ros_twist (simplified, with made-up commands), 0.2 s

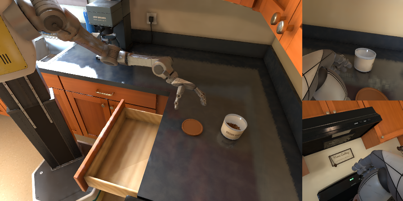R 639 18 1316, 25 91 -34, 91 -10 41, 104, tips 9 -10 133, 25 112 135, 7 113 135, -11 113 131. L 423 695 998, 65 -18 -74, -37 -92 -10, 104, tips 8 16 130, 25 -118 131, 6 -119 132, -11 -119 128. Camera 846 239 1568, -64 36 -67, 48 87 1

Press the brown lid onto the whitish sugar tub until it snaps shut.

right_twist: {linear: {x: 0.000, y: 0.000, z: 0.000}, angular: {x: 0.00, y: 0.00, z: 0.00}}
right_gripper: {position: 0.104}
right_thumb: {thumb_x: 0.000, thumb_y: 0.000, thumb_z: 0.000}
right_index: {index_x: 0.000, index_y: 0.000, index_z: 0.000}
right_middle: {middle_x: 0.000, middle_y: 0.000, middle_z: 0.000}
right_ring: {ring_x: 0.000, ring_y: 0.000, ring_z: 0.000}
left_twist: {linear: {x: 0.122, y: -0.046, z: -0.075}, angular: {x: 0.00, y: 0.00, z: 0.00}}
left_gripper: {position: 0.104}
left_thumb: {thumb_x: 0.000, thumb_y: 0.000, thumb_z: 0.000}
left_index: {index_x: 0.000, index_y: 0.000, index_z: 0.000}
left_middle: {middle_x: 0.000, middle_y: 0.000, middle_z: 0.000}
left_ring: {ring_x: 0.000, ring_y: 0.000, ring_z: 0.000}
